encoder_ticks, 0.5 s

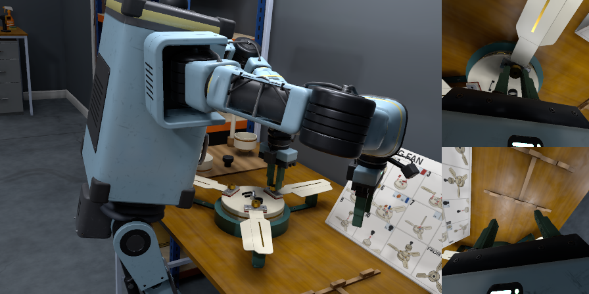R joints 103 73 -107 115 -96 77 -88, 381 -379 205, 0 0 -100, -76 -65 0, 74. L joints 97 9 -116 100 82 -64 -65, 363 5 109, 0 0 -100, 38 -92 0, 23. Torso joints 506. Base. Camera -259 -1112 668, 34 88 -34, 94 -34 6
3220,2875,836,3360,960,2922,1051,74,3153,2155,723,3180,2976,1317,1311,23,506,0,0,2048

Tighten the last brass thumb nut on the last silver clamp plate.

3221,2876,836,3361,960,2923,1051,74,3179,2138,690,3181,3000,1348,568,11,505,0,0,2048
